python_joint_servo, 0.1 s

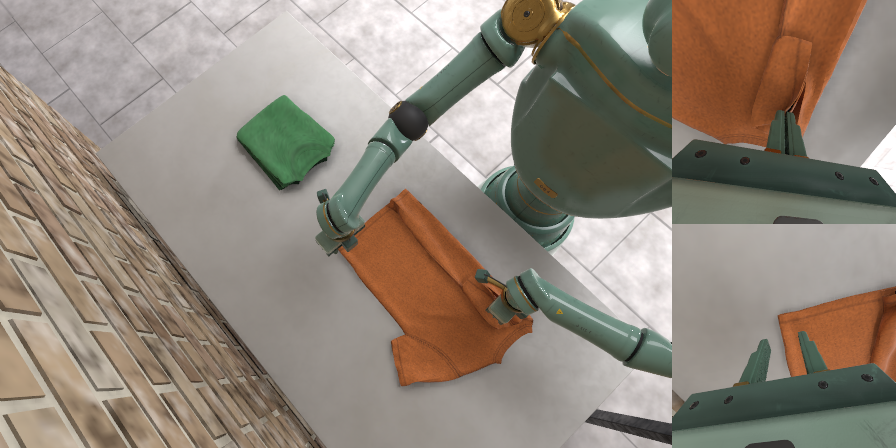R joints 52 16 -27 66 77 -129 -24, 572 -247 885, 1 0 -100, -100 5 -1, 40. L joints 67 33 -90 107 92 -98 16, 392 121 847, -1 0 -100, -100 -1 1, 2. Torso joints 364. Base. Camera 729 3 1979, -16 -26 -95, -74 67 -6
right.servo_j([0.901, 0.284, -0.474, 1.152, 1.343, -2.251, -0.415])
right.gripper.move(0.040)
left.servo_j([1.169, 0.580, -1.579, 1.863, 1.614, -1.716, 0.288])
left.gripper.move(0.002)
torso.move(0.364)
base.move(0.000, 0.000, 0.000)

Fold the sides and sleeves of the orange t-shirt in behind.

left.servo_j([1.190, 0.572, -1.568, 1.839, 1.659, -1.729, 0.227])
left.gripper.move(0.000)
